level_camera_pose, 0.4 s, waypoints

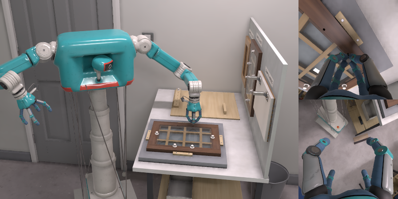R -530 700 1360, 38 91 17, 25 8 -96, 112, tips 0 -63 123, 63 0 123, 0 62 123, -63 0 123. L 246 888 1653, 1 100 3, 6 -3 100, 9, tips 0 11 123, 10 0 123, 0 -11 124, -12 0 123. Base. Camera 1769, 0 41 91, 100 1 0
R367675590538591517525508404112t500500500i500500500m500500500r500500500 L562722663501600503506497600009t500500500i500500500m500500500r500500500 B500500500

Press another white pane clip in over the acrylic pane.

L562724663500600497506503600000t500490495i485500491m501515492r512500494
